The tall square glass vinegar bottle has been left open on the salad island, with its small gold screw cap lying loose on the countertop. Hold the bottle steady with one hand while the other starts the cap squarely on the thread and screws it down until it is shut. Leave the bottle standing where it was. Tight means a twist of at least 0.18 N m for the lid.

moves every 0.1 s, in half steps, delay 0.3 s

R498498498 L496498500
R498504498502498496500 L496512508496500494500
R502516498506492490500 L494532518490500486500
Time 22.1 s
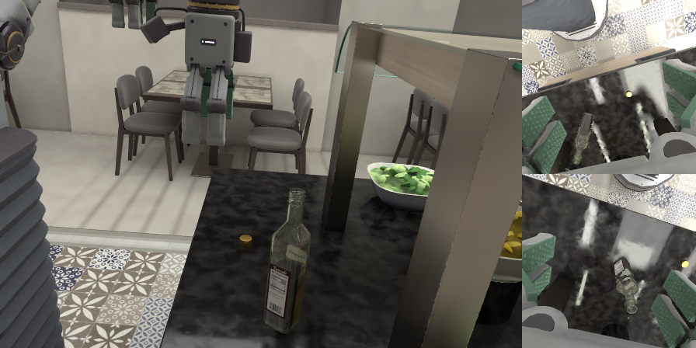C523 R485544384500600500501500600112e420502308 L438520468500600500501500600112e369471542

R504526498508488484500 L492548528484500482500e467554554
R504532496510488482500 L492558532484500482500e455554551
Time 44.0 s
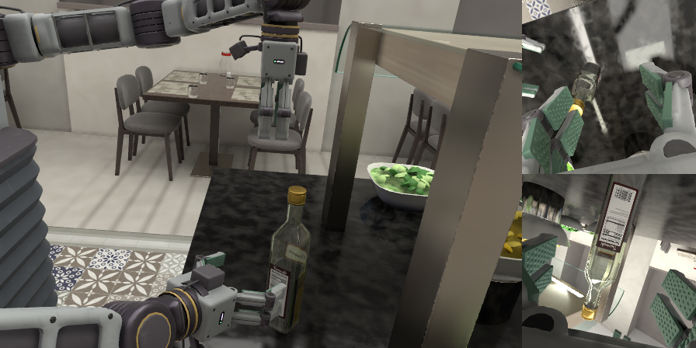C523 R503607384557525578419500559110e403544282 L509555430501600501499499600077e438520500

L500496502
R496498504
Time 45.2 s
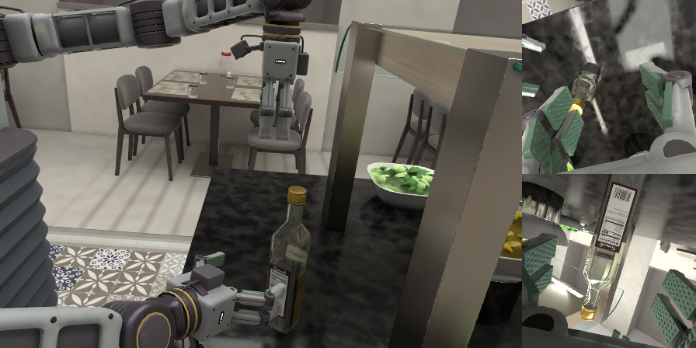C523 R503607384557525578419500559110e403544282 L509555430500600501499499600077e438519500

hold
hold
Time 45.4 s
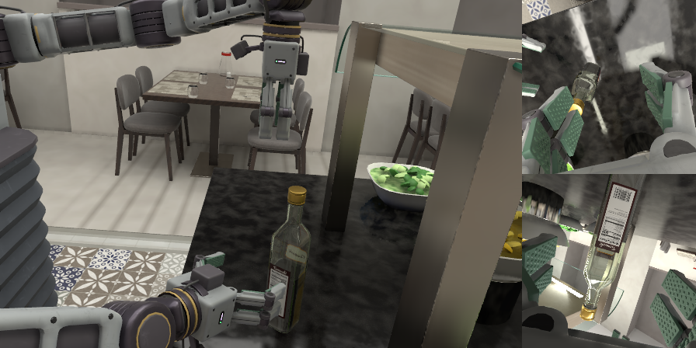C523 R503607384557525578419500559110e403544282 L509555430500600501499499600077e438519500

done
